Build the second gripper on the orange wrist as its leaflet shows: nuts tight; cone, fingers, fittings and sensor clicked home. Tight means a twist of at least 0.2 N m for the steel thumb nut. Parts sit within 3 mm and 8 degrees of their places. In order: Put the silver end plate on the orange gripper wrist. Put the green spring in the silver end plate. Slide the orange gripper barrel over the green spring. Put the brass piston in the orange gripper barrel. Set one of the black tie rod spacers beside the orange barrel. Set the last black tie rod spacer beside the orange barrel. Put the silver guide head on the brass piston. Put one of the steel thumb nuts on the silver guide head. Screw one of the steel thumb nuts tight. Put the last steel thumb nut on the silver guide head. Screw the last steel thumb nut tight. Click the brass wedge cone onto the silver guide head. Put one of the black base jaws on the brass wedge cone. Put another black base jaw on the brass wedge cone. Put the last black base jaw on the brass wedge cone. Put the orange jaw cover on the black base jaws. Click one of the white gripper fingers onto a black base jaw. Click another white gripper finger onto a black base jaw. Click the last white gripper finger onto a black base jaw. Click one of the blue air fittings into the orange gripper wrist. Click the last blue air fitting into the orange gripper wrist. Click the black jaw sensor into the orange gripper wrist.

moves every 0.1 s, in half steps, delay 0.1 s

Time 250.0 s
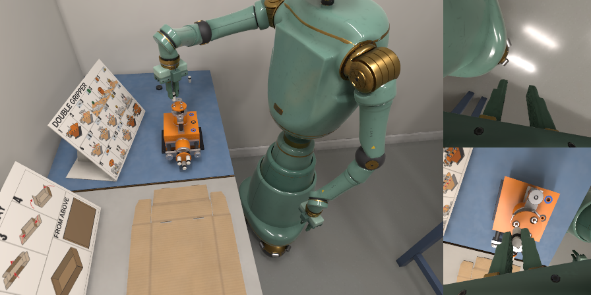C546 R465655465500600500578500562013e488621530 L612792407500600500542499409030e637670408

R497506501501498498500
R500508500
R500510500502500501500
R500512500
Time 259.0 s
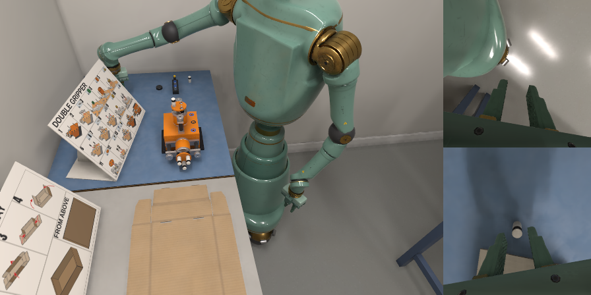C546 R388702529500600500592500540032e453633557 L597792431501600500563499422030e622670438

R502522501
R502512501
R500506500
hold
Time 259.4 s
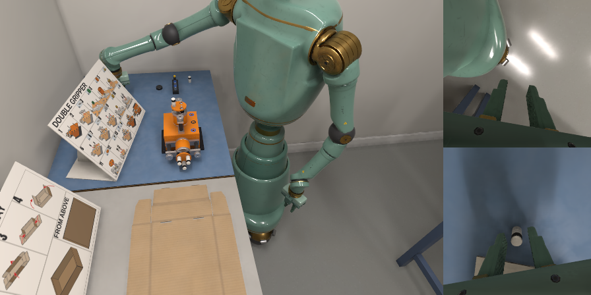C546 R388706529499600500592501539032e454635556 L597792431501600500563499422030e622670438

hold
R500498500500500500468
hold
hold
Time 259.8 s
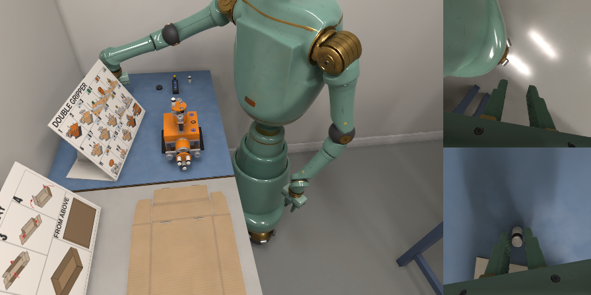C546 R388707529499600500592501539014e454635555 L597792431501600500563499422030e622670438

hold
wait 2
R506480501
R517460502
R544456508
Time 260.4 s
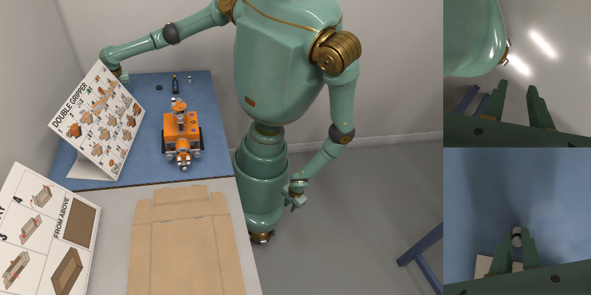C546 R389704529499600500592501539013e454634557 L597792431501600500563499422030e622670438

R571458511
R595458513
R611454510
R618450496
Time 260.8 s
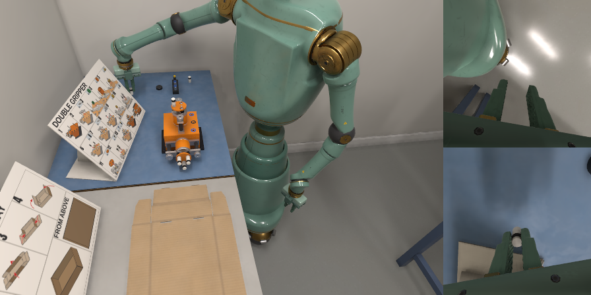C546 R405694531498600500592502539013e460630575 L597792431501600500563499422030e622670438

R618444480
R609440459500498496500
R596438440
R585436423
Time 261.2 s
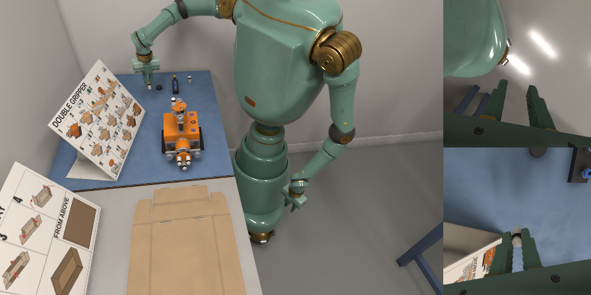C546 R429682525498600500592501540013e463617588 L597792431500600500563499422030e622670438

R573438412
R567438405
R564438403
R562436402
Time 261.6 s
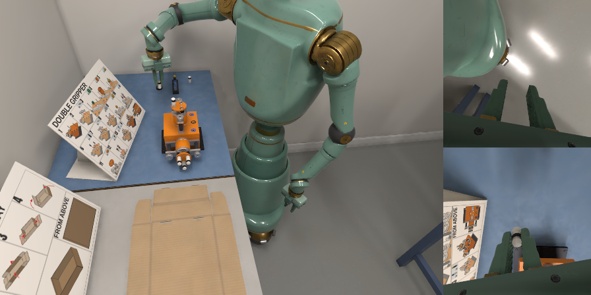C546 R444669506499600500592501540013e458621579 L597792431501600500563499422030e622670438

R562436402
R562438402
R563440404e463472383
R559444411e474468388
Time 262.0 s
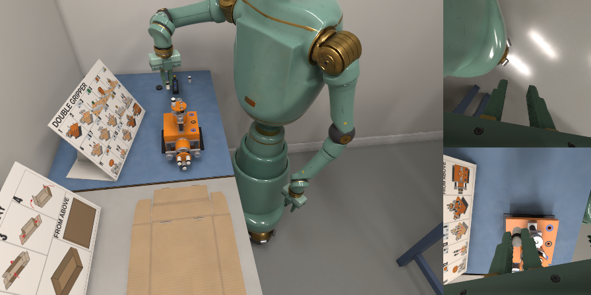C546 R458655485499600500592501540013e448620557 L597792431501600500563499422030e622670438

R554452418
R549472426
R542494434
R530520453
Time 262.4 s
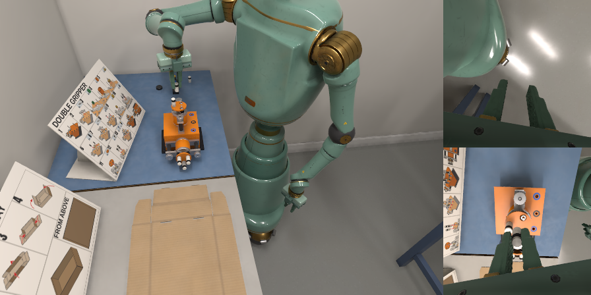C546 R469647467499600501592500540013e443612534 L597792431500600500563499422030e622669438

R517538473e513542475
R507540490
R502530496
R501516498
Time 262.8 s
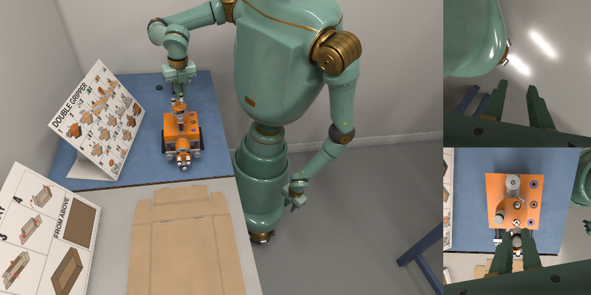C546 R472654462500600500592500540013e446618526 L597792431501600500563499422030e622670438

hold
hold
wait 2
R499500502
R498502504
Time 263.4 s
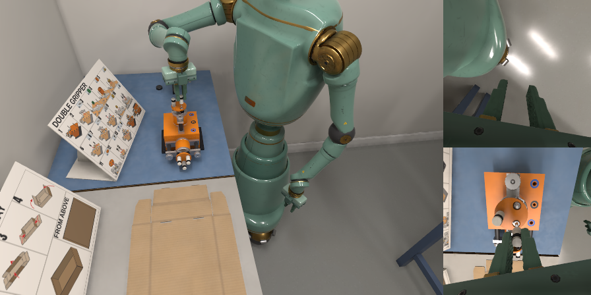C546 R472656462500600500592500540013e446620526 L597792431501600500563499422030e622670438

R498506504501500498500
R499508502
R499510502
R502510501
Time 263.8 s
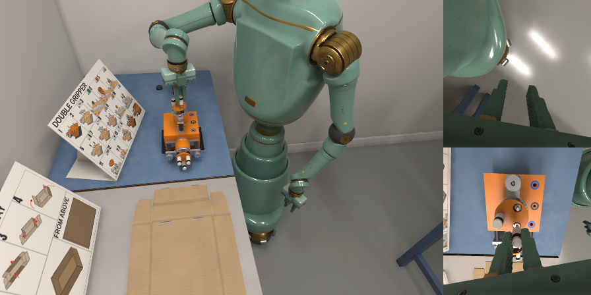C546 R472657462500600501592499540013e447621527 L597792431501600500563499422030e622670438

R502510501
R500510500
R500512500
R500510500
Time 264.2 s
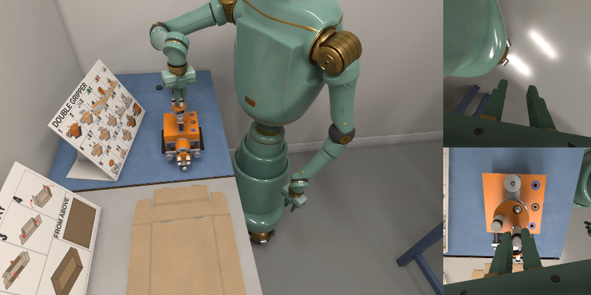C546 R472659462500600501592499540013e447623527 L597792431501600500563499422030e622670438

R500508500
hold
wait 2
R499506502
R499510502
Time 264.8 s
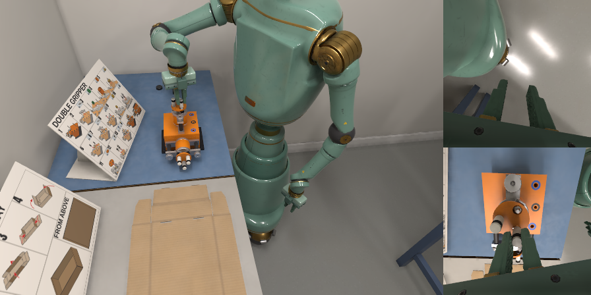C546 R472660462500600500592499540013e447624528 L597792431500600500563499422030e622670438

R500512500
R500514500500500500500
R500516500
R500516500
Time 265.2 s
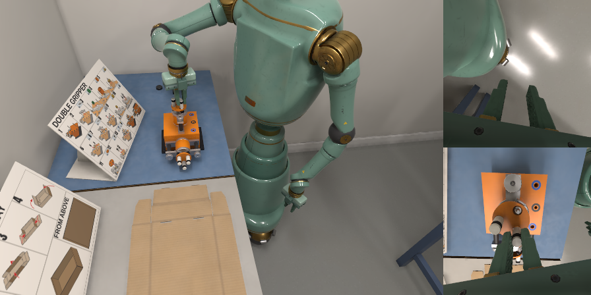C546 R472661462500600500592500540013e448624528 L597792431500600500563499422030e622670438

R499514502
R499516502
R498500499
R500500500
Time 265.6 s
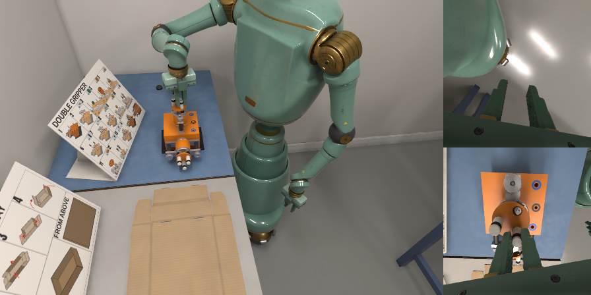C546 R472662462500600500592500540013e448625528 L597792431500600500563500422030e622669438

hold
hold
hold
hold
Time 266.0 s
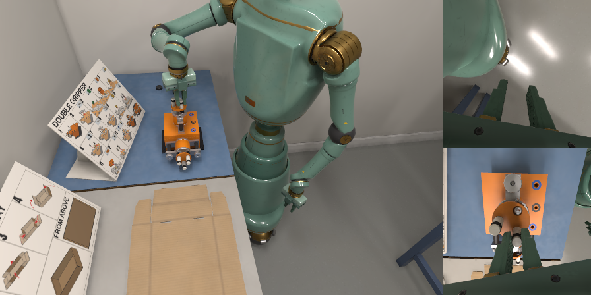C546 R472662462500600500592500540013e448625528 L597792431500600500563499422030e622670438

R500500500500500500510
R499500502500500500509
hold
R502486501
R502466501
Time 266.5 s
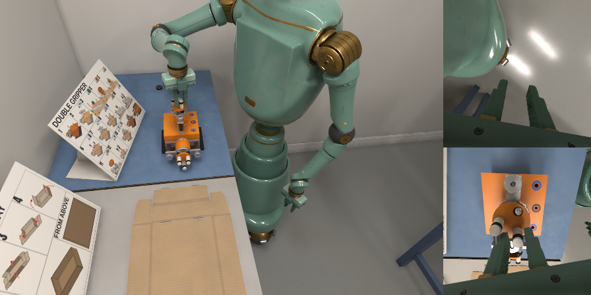C546 R472662462500600500592499540022e448625528 L597792431501600500563499422030e622670438

R502452501
R500448500
R500454500
R500466500
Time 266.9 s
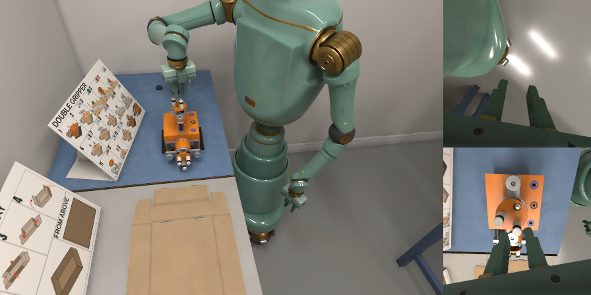C546 R472653462500600500592500540022e445616527 L597792431501600500563499422030e622670438

R500480500
hold
hold
hold
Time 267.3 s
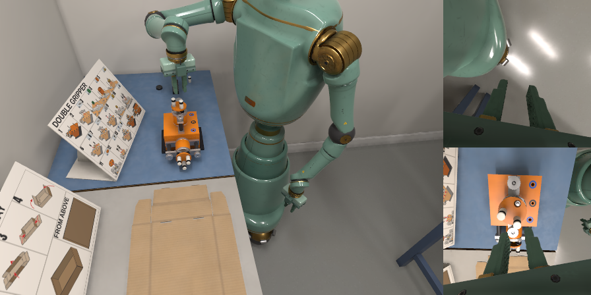C546 R472648462500600500592500540022e444612526 L597792431501600500563499422030e622670438

B499503495
B497509484
B494517470
B491526457
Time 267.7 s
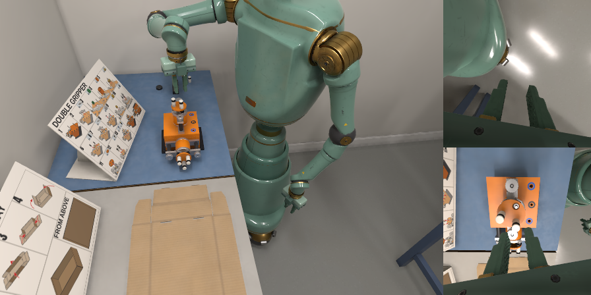C546 R473648464501600500593499537022e446612528 L597792429501600500560499420030e622670436

B489533445
B488537437
B487541430
B487543427
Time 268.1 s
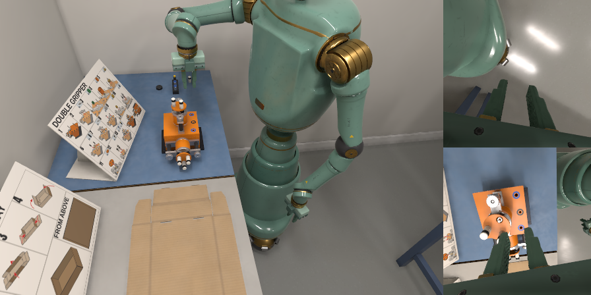C546 R481648472501600500598499520022e464612539 L598792416500600500546499411030e623670420

B487543428
B487540433
R500500500 B488535440
B490530449
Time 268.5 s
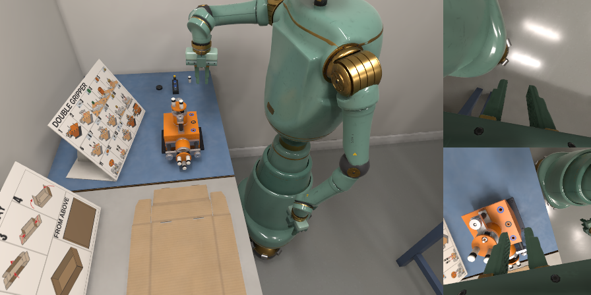C546 R493648479500600500600500499022e490612549 L595792400500600500526500403030e620670399

B492523461
B495514476
B498506490
hold
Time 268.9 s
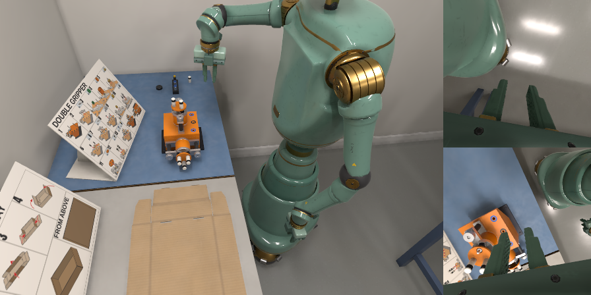C546 R499648482500600500599500489022e505612552 L592793393500600500516500401030e617670387

hold
hold
hold
R495508518
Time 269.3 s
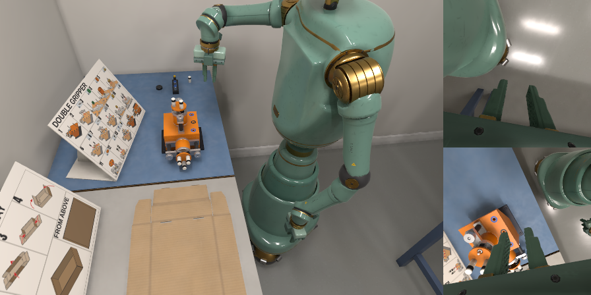C546 R498648482501600500599500489022e506612552 L592792393500600500516500401030e616670387

R487518541
R484526559
R479530573
R474538590e552536569
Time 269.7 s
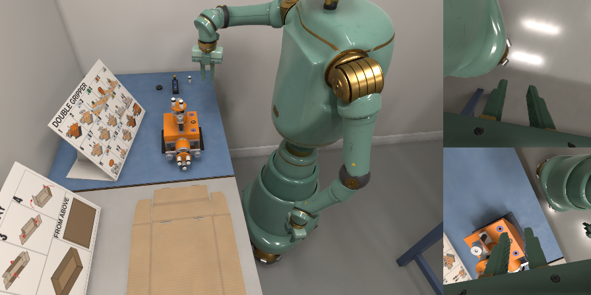C546 R495652492501600500599499489022e509615558 L592792393500600500516500401030e616670387

R470544602500502500504e562540570
R469548608e567534566
R467548612502500501503e567526561
R467550612
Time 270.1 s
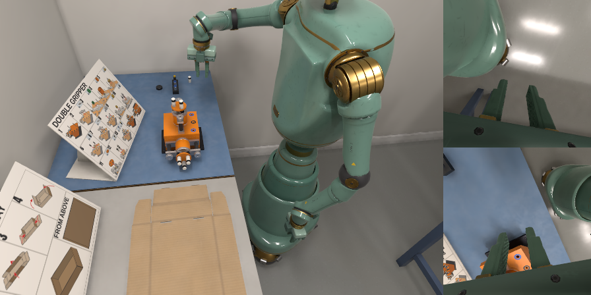C546 R489662514501600499599499489029e522622573 L592792393500600499516499401030e616669387

R467550612
R464550613501502503500
R465548611
R467548612
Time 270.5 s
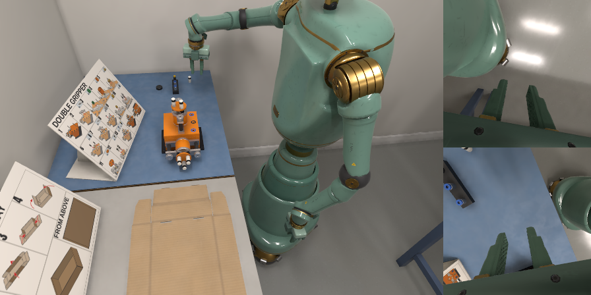C546 R481673538501600500599499488029e535625584 L592792393500600499516499401030e617670387

R466548609e529510513
R467546603e520514504
R471542591
R476536578502502501500
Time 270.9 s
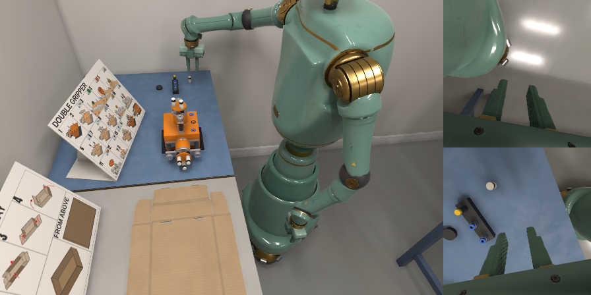C546 R475683562501600499599499488029e542627587 L592792393500600499516499401030e616669387

R479534568
R482534554
R484532542
R490528527
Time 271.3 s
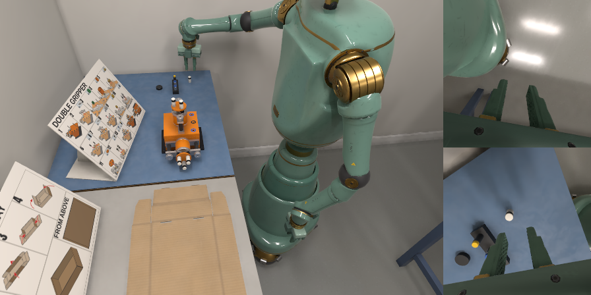C546 R470691576501600500599499488029e542629586 L592792393500600500516499401030e616669387

R494522515
R497512505
R498504499
hold
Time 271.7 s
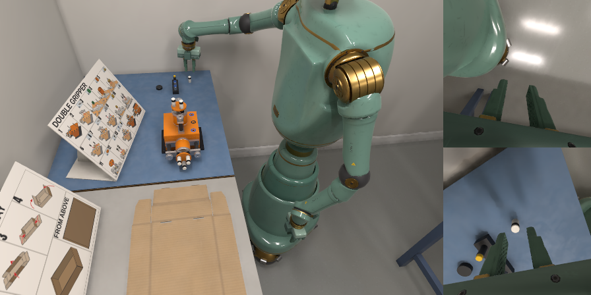C546 R469695579500600500599500487029e541631584 L592792393500600500516499401030e616669387

hold
R495518497
R493538496497502501500
R495544497
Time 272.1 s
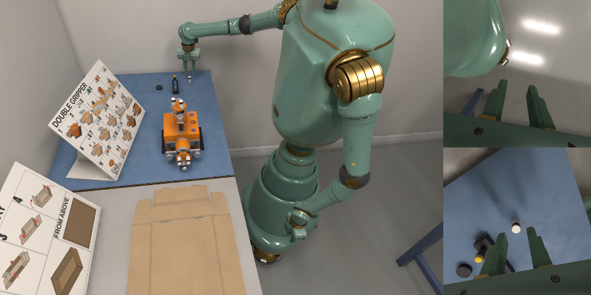C546 R469698579500600500599500487029e540632583 L592792393500600499516499401030e616669387

R498540499
R501530498
R500520500
R500514500
